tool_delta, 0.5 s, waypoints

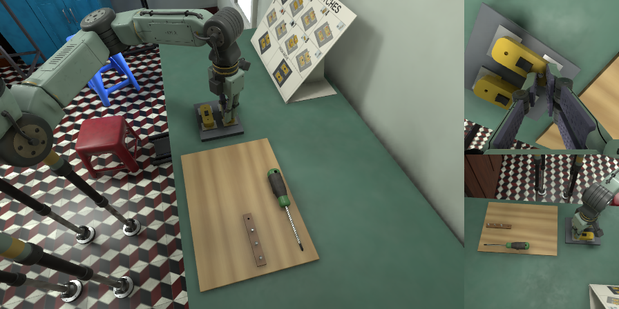R -23 497 514, 0 100 0, 73 0 -69, 12. Camera 552, -2 81 59, 100 2 0

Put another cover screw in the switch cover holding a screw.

R497503485500500499499
